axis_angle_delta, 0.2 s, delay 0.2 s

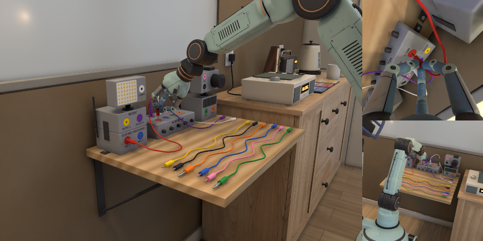R 694 2 109, 67 5 -74, 73 8 68, 7, tips 0 -17 147, 9 2 143, -8 2 143. Base. Camera 17 776 348, 58 -77 -28, -80 -60 0

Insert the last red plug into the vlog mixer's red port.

position: 0.2 -0.1 -1.0; gripper: 0.0; thumb: 0.0 0.0 0.0; index: -1.0 -0.2 -0.5; middle: 1.0 -0.2 -0.6
base: 0.0 0.0 0.0
